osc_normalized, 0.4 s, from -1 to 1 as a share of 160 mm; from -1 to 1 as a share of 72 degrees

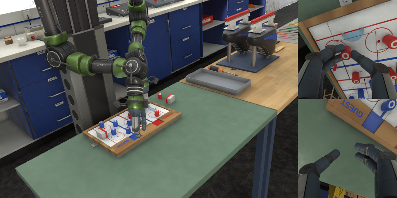R 462 -140 102, 0 0 -100, -60 80 0, 30, tips 0 -24 145, 12 23 146, -12 23 147. L 246 72 47, -7 0 -100, 93 -36 -7, 10, tips 0 14 145, 12 -13 146, -12 -14 146. Base. Camera 1179 -686 693, -68 58 -46, 68 72 -10

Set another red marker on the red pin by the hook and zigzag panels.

[0.000, 0.000, 0.000, 0.000, 0.000, 0.000, 0.51, 0.000, 0.000, 0.000, 0.000, 0.000, 0.000, 0.000, 0.000, 0.000, -0.001, 0.001, -0.021, 0.000, 0.000, 0.000, 1.00, 0.000, 0.000, 0.000, 0.000, 0.000, 0.000, 0.000, 0.000, 0.000, 0.000, 0.000, 0.000]
